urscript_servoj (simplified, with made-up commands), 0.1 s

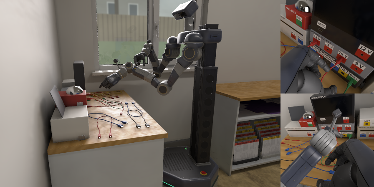R joints 67 51 -55 133 80 -82 58, 365 -96 1044, -10 73 -68, 99 13 0, 19, tips 15 23 125, 15 71 125, 6 43 74, -10 40 66, -21 39 59. L joints -39 41 9 72 -50 -71 110, 654 -8 904, 68 -32 -66, -43 -90 -1, 18, tips 15 -24 124, 15 -70 125, 6 -44 74, -10 -40 66, -22 -39 59. Torso joints 521. Base. Camera 560 1373 1175, -13 -96 -23, -99 13 0
right: servoj([1.1619, 0.8970, -0.9515, 2.3215, 1.4019, -1.4371, 1.0169])
right: rq_move(204)
right: set_thumb([0.015, 0.023, 0.125])
right: set_index([0.015, 0.071, 0.125])
right: set_middle([0.006, 0.043, 0.074])
right: set_ring([-0.010, 0.040, 0.066])
right: set_little([-0.021, 0.039, 0.059])
left: servoj([-0.6874, 0.7071, 0.1646, 1.2557, -0.8659, -1.2469, 1.9136])
left: rq_move(207)
left: set_thumb([0.015, -0.024, 0.124])
left: set_index([0.015, -0.070, 0.125])
left: set_middle([0.006, -0.044, 0.074])
left: set_ring([-0.010, -0.040, 0.066])
left: set_little([-0.022, -0.039, 0.059])
set_torso([0.521])
set_base([0.000, 0.000, 0.0000])

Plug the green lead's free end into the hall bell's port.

right: set_thumb([0.015, 0.022, 0.124])
right: set_index([0.015, 0.070, 0.125])
left: servoj([-0.7008, 0.6956, 0.1665, 1.2736, -0.8598, -1.2720, 1.9071])
left: rq_move(206)
left: set_thumb([0.014, -0.024, 0.124])
left: set_index([0.015, -0.071, 0.125])
left: set_ring([-0.010, -0.041, 0.066])
left: set_little([-0.021, -0.039, 0.059])
